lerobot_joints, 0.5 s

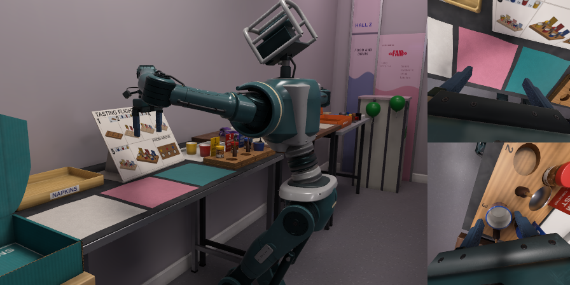R joints 98 96 -99 130 -91 89 -91, 295 -386 922, 0 1 -100, 82 57 0, 67. L joints 111 55 -96 101 -76 98 -133, 452 268 1044, 0 0 -100, 0 -100 0, 110. Torso joints 364. Base. Camera -446 1303 1263, 50 -84 -19, -86 -51 0
{"right_j1.pos": 98.0, "right_j2.pos": 96.3, "right_j3.pos": -99.5, "right_j4.pos": 130.4, "right_j5.pos": -91.4, "right_j6.pos": 89.2, "right_j7.pos": -90.6, "right_grip.pos": 61, "left_j1.pos": 110.5, "left_j2.pos": 54.7, "left_j3.pos": -96.5, "left_j4.pos": 101.0, "left_j5.pos": -76.4, "left_j6.pos": 97.9, "left_j7.pos": -133.4, "left_grip.pos": 100, "t1.pos": 364.3, "forward.pos": 0.0, "left.pos": 0.0, "turn_left.pos": 0.0}

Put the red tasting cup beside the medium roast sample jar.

{"right_j1.pos": 103.2, "right_j2.pos": 94.4, "right_j3.pos": -89.5, "right_j4.pos": 128.9, "right_j5.pos": -81.7, "right_j6.pos": 101.1, "right_j7.pos": -89.4, "right_grip.pos": 61, "left_j1.pos": 110.5, "left_j2.pos": 54.7, "left_j3.pos": -96.5, "left_j4.pos": 101.0, "left_j5.pos": -76.4, "left_j6.pos": 97.9, "left_j7.pos": -133.4, "left_grip.pos": 100, "t1.pos": 364.3, "forward.pos": -0.2, "left.pos": 0.1, "turn_left.pos": 0.0}
